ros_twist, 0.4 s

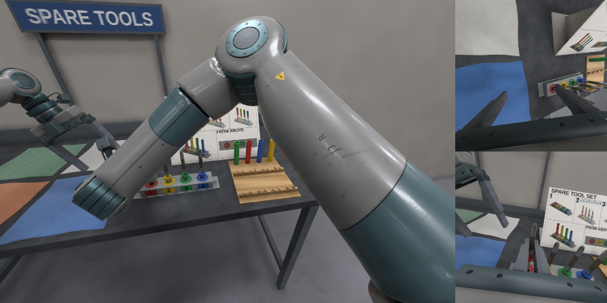R 643 160 135, 94 2 -35, 2 -100 0, 11. L 691 308 130, 0 -42 -91, 1 -91 42, 128. Base. Head -11 32. Camera 144 -15 450, 83 -17 -53, -20 -98 0

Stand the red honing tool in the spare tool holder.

right_twist: {linear: {x: -0.001, y: -0.001, z: -0.009}, angular: {x: 0.00, y: 0.00, z: 0.00}}
right_gripper: {position: 0.000}
left_twist: {linear: {x: 0.000, y: 0.000, z: 0.000}, angular: {x: 0.00, y: 0.00, z: 0.00}}
left_gripper: {position: 0.128}
cmd_vel: {linear: {x: 0.000, y: 0.000}, angular: {z: 0.000}}
head: {pan: 0.00, tilt: 0.00}
